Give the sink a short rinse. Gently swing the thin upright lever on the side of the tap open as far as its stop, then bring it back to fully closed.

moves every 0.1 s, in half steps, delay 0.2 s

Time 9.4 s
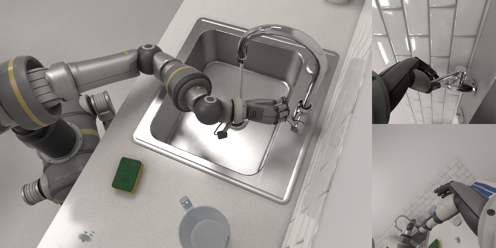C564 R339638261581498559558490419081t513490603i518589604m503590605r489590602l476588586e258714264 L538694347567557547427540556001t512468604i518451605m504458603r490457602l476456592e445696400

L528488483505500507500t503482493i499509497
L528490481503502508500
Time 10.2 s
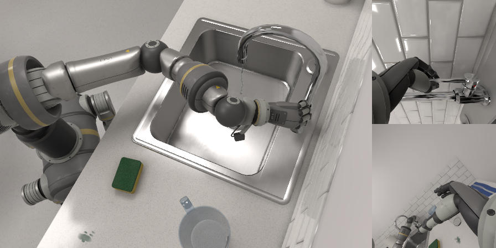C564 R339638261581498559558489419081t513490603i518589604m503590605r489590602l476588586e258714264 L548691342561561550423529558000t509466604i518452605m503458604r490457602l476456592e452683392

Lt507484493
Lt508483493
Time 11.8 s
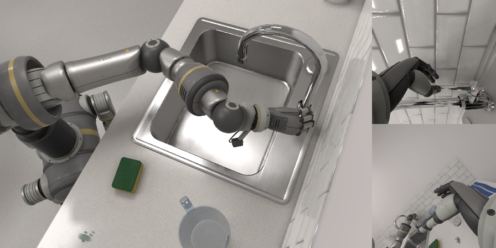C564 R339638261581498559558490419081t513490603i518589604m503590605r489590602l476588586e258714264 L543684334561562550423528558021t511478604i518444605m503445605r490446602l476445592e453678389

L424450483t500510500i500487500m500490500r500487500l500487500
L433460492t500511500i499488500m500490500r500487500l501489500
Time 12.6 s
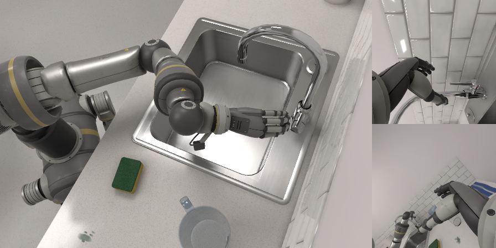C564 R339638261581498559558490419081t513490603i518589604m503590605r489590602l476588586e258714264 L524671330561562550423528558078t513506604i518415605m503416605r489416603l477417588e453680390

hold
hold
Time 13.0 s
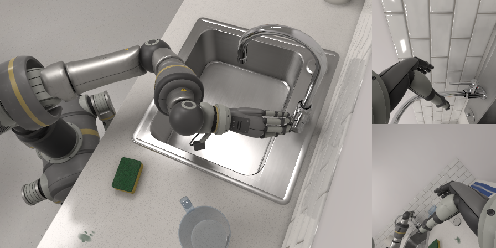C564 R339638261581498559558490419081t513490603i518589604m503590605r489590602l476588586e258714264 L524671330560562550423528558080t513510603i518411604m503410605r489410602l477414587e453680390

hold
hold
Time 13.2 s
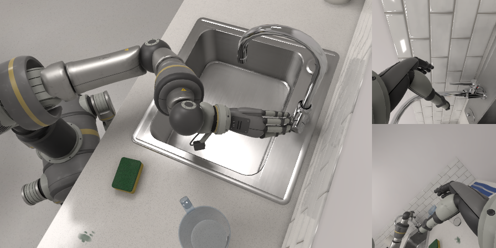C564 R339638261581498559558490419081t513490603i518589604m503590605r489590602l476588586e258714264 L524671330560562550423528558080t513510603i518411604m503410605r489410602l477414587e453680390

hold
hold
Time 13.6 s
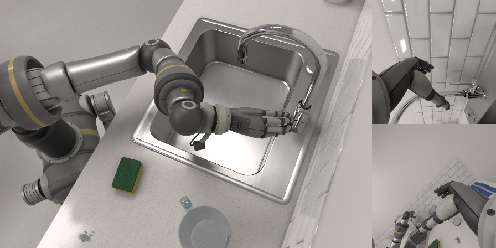C564 R339638261581498559558490419081t513490603i518589604m503590605r489590602l476588586e258714264 L524671330560562550423528558080t513510603i518411604m503410605r489410602l477414587e453680390

hold
hold
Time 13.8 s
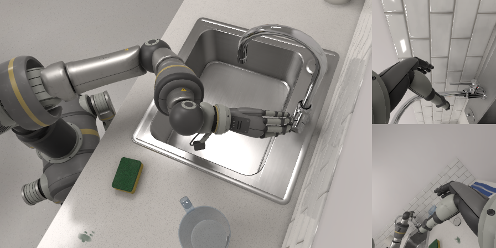C564 R339638261581498559558490419081t513490603i518589604m503590605r489590602l476588586e258714264 L524671330560562550423528558080t513510603i518411604m503410605r489410602l477414587e453680390

hold
hold
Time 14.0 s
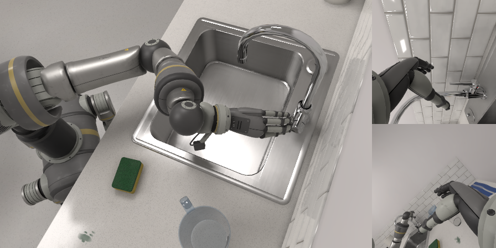C564 R339638261581498559558490419081t513490603i518589604m503590605r489590602l476588586e258714264 L524671330560562550423528558080t513510603i518411604m503410605r489410602l477414587e453680390

hold
hold
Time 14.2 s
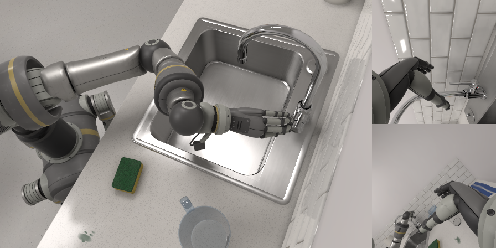C564 R339638261581498559558490419081t513490603i518589604m503590605r489590602l476588586e258714264 L524671330560562550423528558080t513510603i518411604m503410605r489410602l477414587e453680390

hold
hold
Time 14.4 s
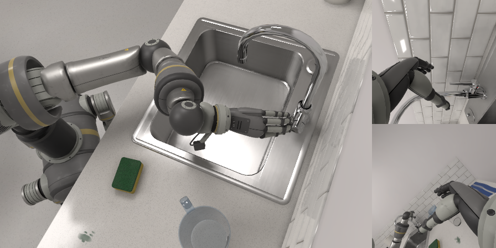C564 R339638261581498559558490419081t513490603i518589604m503590605r489590602l476588586e258714264 L524671330560562550423528558080t513510603i518411604m503410605r489410602l477414587e453680390

hold
hold
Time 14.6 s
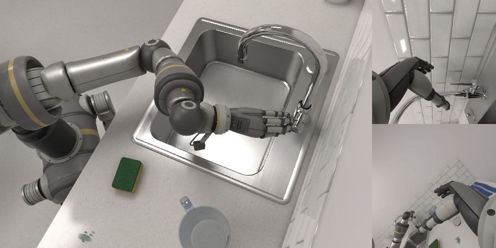C564 R339638261581498559558490419081t513490603i518589604m503590605r489590602l476588586e258714264 L524671330560562550423528558080t513510603i518411604m503410605r489410602l477414587e453680390

done
